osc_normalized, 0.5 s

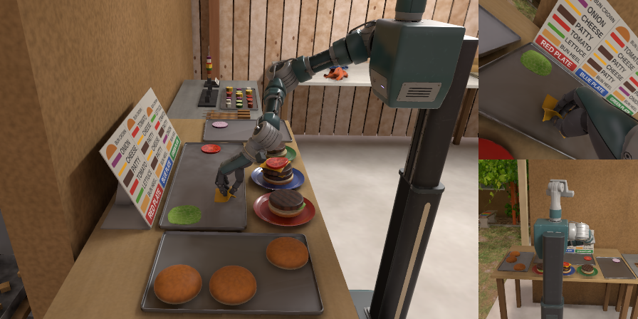R 531 36 19, 2 0 -100, 100 -4 2, 2, tips 16 45 122, 21 63 125, 4 62 124, -13 59 121, -28 60 109. Base. Camera 517 1080 639, -1 -90 -43, -100 0 2

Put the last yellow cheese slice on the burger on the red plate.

[0.000, 0.003, 0.098, 0.000, 0.000, 0.000, 1.00, -0.003, -0.002, 0.007, 0.000, 0.000, 0.000, 0.000, 0.000, 0.000, 0.000, 0.000, 0.000, 0.000, 0.000, 0.000, 0.000, 0.000, 0.000]
